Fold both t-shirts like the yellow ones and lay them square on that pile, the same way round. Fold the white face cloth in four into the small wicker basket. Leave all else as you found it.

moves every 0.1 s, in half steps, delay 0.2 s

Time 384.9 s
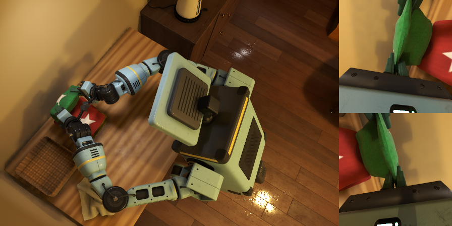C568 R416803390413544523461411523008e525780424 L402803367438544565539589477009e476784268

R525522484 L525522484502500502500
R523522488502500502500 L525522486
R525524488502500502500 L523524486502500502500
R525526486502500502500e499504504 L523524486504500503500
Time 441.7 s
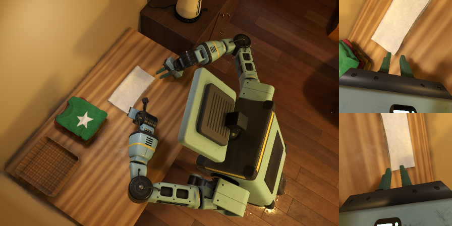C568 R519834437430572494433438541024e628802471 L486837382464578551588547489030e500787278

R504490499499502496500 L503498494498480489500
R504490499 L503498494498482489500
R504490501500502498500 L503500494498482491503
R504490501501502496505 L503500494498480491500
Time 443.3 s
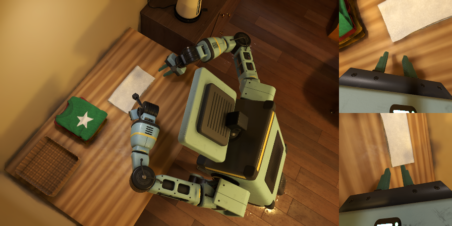C568 R523826437437578497430445545029e626799471 L489837377468592524589520541039e502783288

R504492501 L505500495498480489500
R502492498498500498500 L503500494496480489500
R504494501499502496503 L505500495496482489503
R504494501 L505500497498482491500
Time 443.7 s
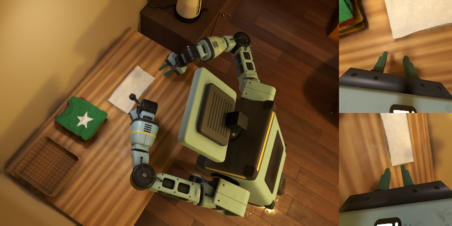C568 R523824437439579498429446546029e625798471 L489836376473595517583514554043e502784290

R502494500500502498500 L503500494498480491500
R502494500501502496495 L503500494498480489500
R504494501499502496496 L505500497498480489504
R504494501 L505500497498480489500e502494509
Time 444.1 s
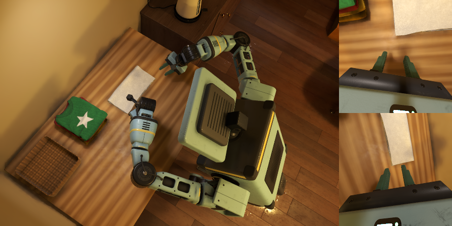C568 R524823437441580498429448547032e624797471 L490836374478597512575509565046e503784292

R504494503500502498500e498490500 L505500497498480489500
R502494500501502496500 L505500497498480489500
R502494500 L503500496498480489503
R502498500499502496504 L503502496498480489500
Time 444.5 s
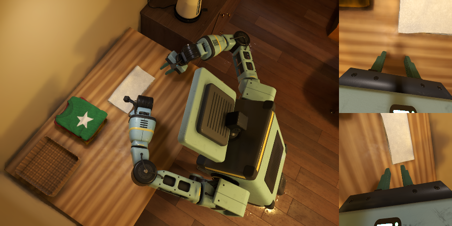C568 R525822437442582499428450548028e624796471 L491836374484598507565505576050e503783294

R502496502 L505500497498480491500
R502496500501500496500 L505500497496482491500
R502496500501500496500 L504500499496482489500
R500494500 L504502499498482489500
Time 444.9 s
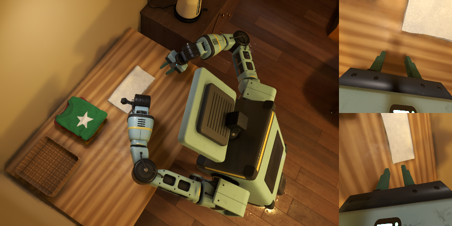C568 R525821437445583499427452549032e623795471 L492836373491600503553502585053e504784295

R502494502 L502502498500484492505
R502494502500500500503 L505502497499486494500
R502494502 L504502499497488493500
R500496502500500500495 L502502498499492496497
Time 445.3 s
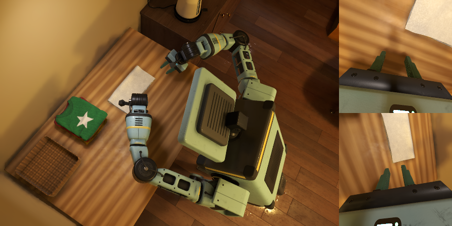C568 R526820437446584499427453549033e622795471 L493837373498600501542500591058e504785297

L500500500
hold
hold
hold
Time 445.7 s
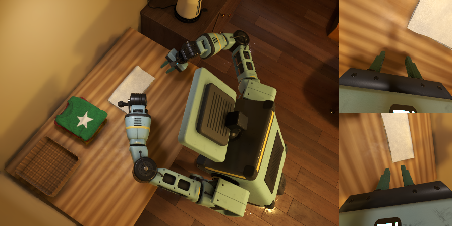C568 R526819438446584499427453549030e622795471 L493837372500600500538500593055e504786297

hold
B504498497
B515494488
B529488475
B542482464
B549479458
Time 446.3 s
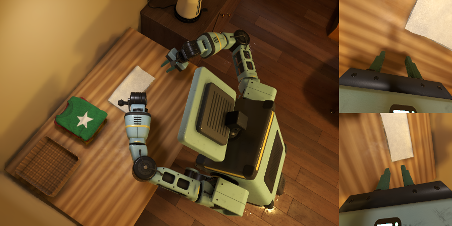C568 R526819440446584500427453550030e622795473 L493836375500600501539500592055e502786301

B550478457
B544480461
B533485470
B519492483
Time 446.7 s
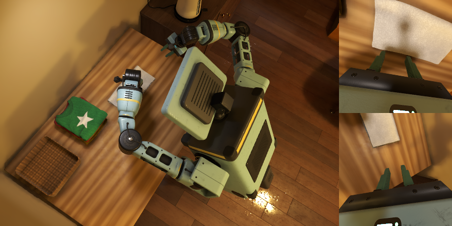C568 R525819468446584507434453558030e626795488 L485837407500600500550500587055e486786331

hold
hold
hold
hold
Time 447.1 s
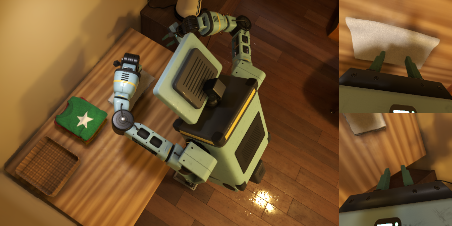C568 R527820482447584509437453562030e628795496 L483837424500600500555500584055e479786347

hold
hold
hold
L500508500
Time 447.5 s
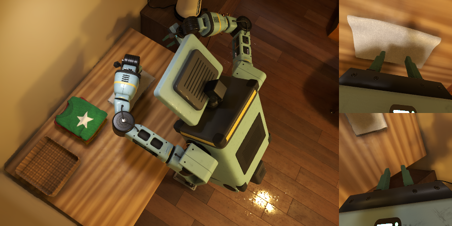C568 R527819481447584510437453562030e628795495 L483837423500600500555500584055e479786346

L498516500
L496522499
L496522499500502500500
L498526498
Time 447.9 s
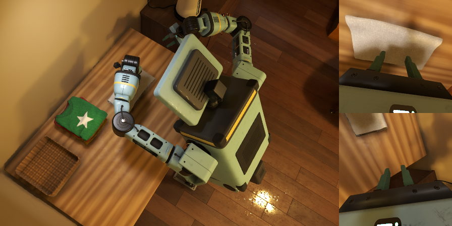C568 R527819481447584510437453562030e628795495 L483839423500600500555500584055e479787347

L498528498
L498530500
L498530500
L498528500
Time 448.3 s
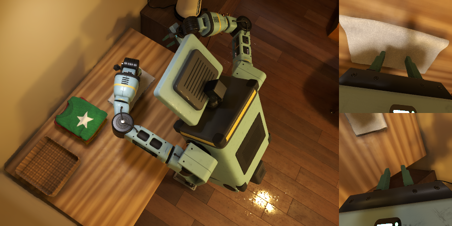C568 R527819481447584510437453562030e628795495 L482845422500600500555500583055e479790346

L498526500
L500520500
L500516500
L500512500
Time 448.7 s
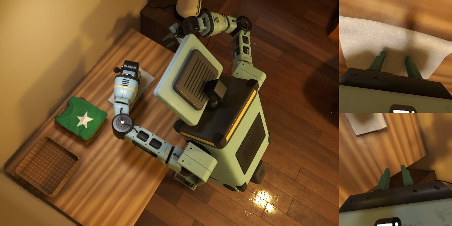C568 R527819481447584510437453562030e628795495 L482851422500600500555500583055e479793346

L500510500
hold
hold
L500508500500500500496
hold
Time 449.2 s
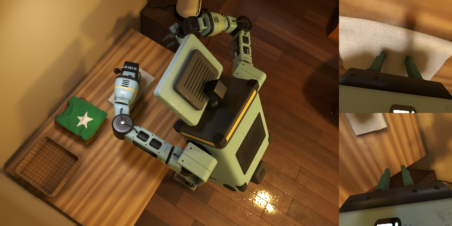C568 R527819481447584510437453562030e628795495 L482852422500600500555500583055e479794346

hold
hold
L500506500498500500495
hold
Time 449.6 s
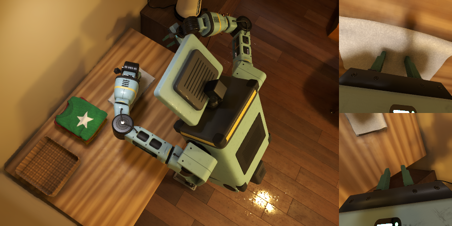C568 R527819481447584510437453562030e628795495 L482852422500600501555500583051e479794346

hold
hold
L500506498500500498496
hold
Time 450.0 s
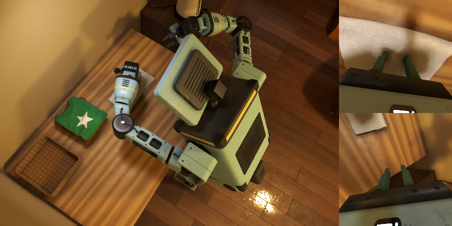C568 R527819481447584510437453562030e628795495 L482852422500600500555500583047e479794347

hold
hold
L500506500500500500495
hold
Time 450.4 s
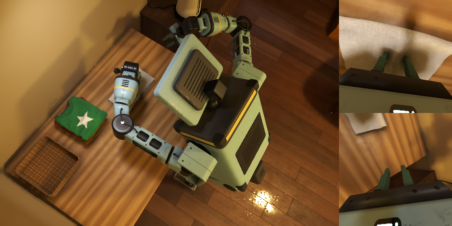C568 R527819481447584510437453562030e628795495 L482852422500600500555500583043e479795346

hold
hold
L500506498498500500495
hold
hold
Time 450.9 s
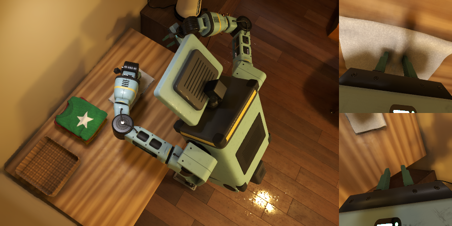C568 R527819481447584510437453562030e628795495 L482852422500600500555500583034e479795346

hold
L500506500500500500496
hold
hold
hold
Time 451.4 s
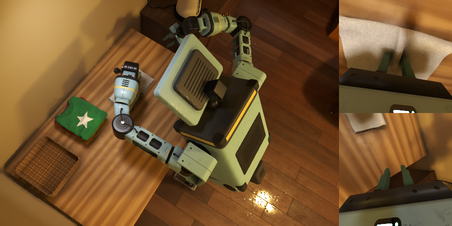C568 R527819481447584510437453562030e628795495 L482852422500600500555500583030e479794346

L500506498500500500495
hold
hold
hold
L500506500498500498495
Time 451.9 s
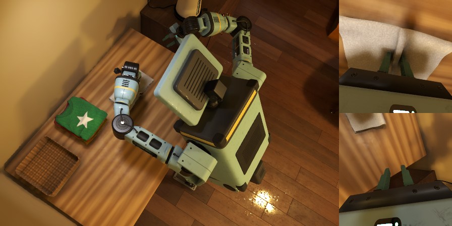C568 R527819481447584510437453562030e628795495 L482852422499600501556500583026e479794346

hold
hold
hold
L500506500500498500495
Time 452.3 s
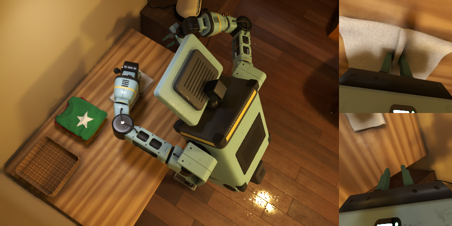C568 R527819481447584510437453562030e628795495 L482852422500600500556500583022e479795346

hold
L500506500500500500500
hold
L500506498500500500495
hold
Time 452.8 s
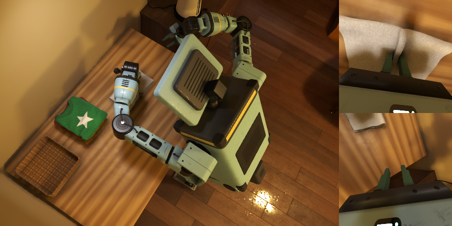C568 R527819481447584510437453562030e628795495 L482852422500600500555500583018e479795346

hold
hold
L500506500498500500495
hold
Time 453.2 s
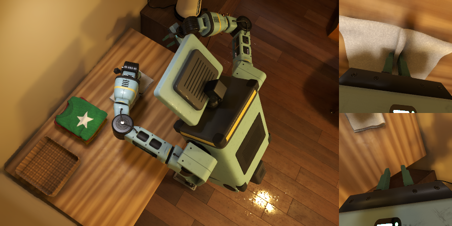C568 R527819481447584510437453562030e628795495 L482852422500600501555500583015e479795346

hold
hold
L500506500500500500494
hold
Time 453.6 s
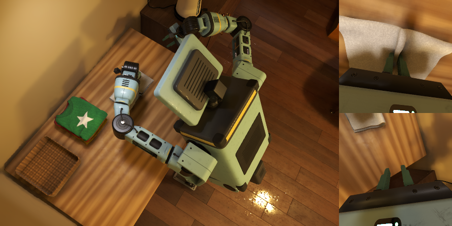C568 R527819481447584510437453562030e628795495 L482852422500600500555500583013e479795346

hold
hold
L500506498500500500495
hold
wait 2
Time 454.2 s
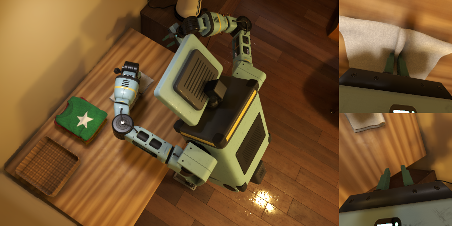C568 R527819481447584510437453562030e628795495 L482852422499600500555500583010e479795346

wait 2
L500500500e501492504
L500494500
L500488500
L500482500
L500478500
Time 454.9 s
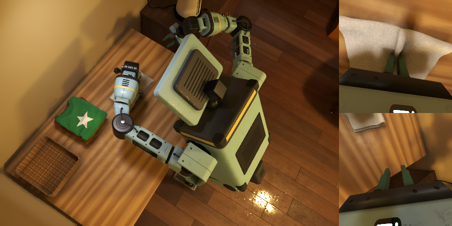C568 R527819481447584510437453562030e628794495 L482852422500600500555500583010e479793346

L500478500
L500476500
L500472500
L500470500
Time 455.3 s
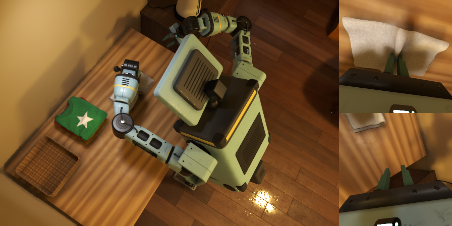C568 R527819481447584510437453562030e628794495 L482847422500600500555500583010e479791346

L500470500
L500468500
L500466500
L500466500
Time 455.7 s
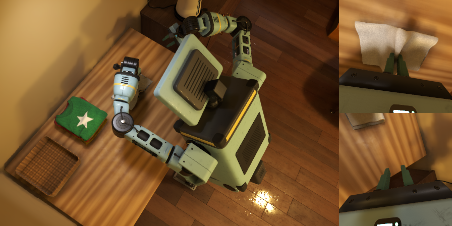C568 R527819481447584510437453562030e628794495 L482841422500600500555500583010e479788346

L500466500
L500466500e504478503
L500466500e504474501
L500466500
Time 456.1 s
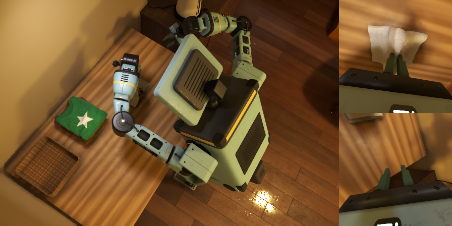C568 R527819481447584510437453562030e628794495 L482834422500600500555500583010e479785346

L500466500
L500468500
L500470500
L500470500
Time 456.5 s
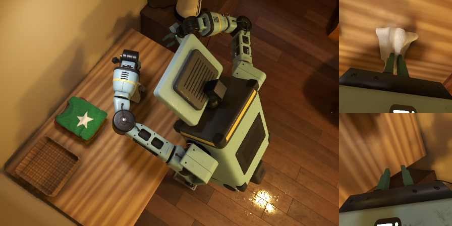C568 R527819481447584510437453562030e628795495 L482826422500600500555500583010e480780346

L500470500
L500474500
L500476500
L500480500
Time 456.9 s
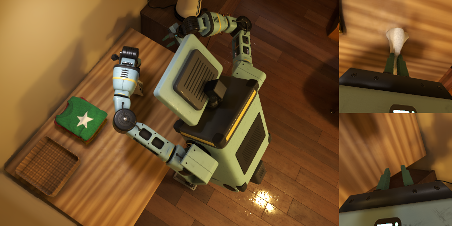C568 R527819481447584510437453562030e628795495 L482820422500600500555500583010e481777347

L500482500
L500484500
L500486500
hold
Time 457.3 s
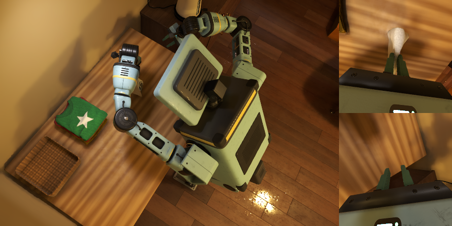C568 R527819481447584510437453562030e628795495 L482815422500600500555500583010e482775347

hold
hold
hold
hold
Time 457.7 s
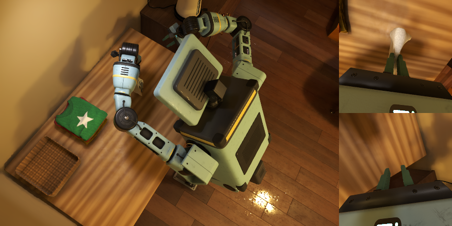C568 R527819481447584510437453562030e628795495 L482813422500600500555500583010e482774348

hold
hold
hold
hold
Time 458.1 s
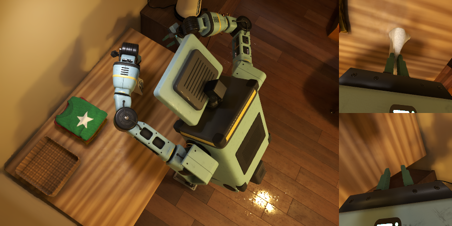C568 R527819481447584510437453562030e628795495 L482813422500600500555500583010e482774348

hold
hold
hold
hold
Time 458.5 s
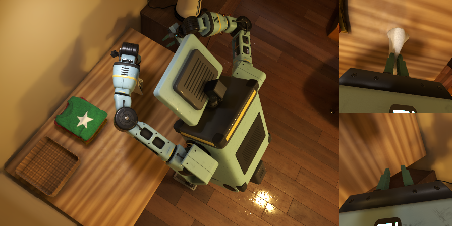C568 R527819481447584510437453562030e628795495 L482813422500600500555500583010e482774348

hold
L496496497500496498500
L495492495500494498500
L492490490502492498500
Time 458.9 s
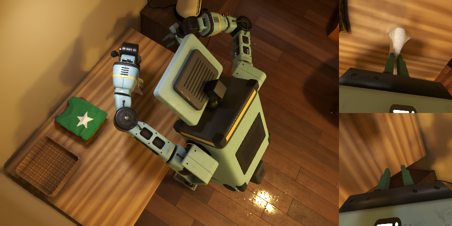C568 R527819481447584510437453562030e628795495 L482813422500600500555500583010e482774348

L492488488504492499500
L489486486505488497500
L487484483505486497500
L484480479507482497500e488488465
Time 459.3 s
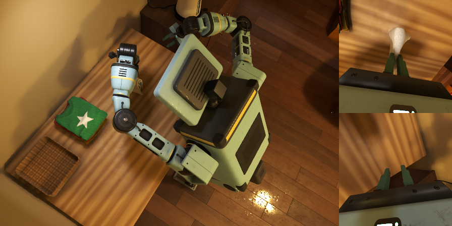C568 R527819481447584510437453562030e628795495 L480811420501600502551498586010e481774345

L480476476509478496500
L477474471511476496500
L473474468511474496500
L470472464511472496500
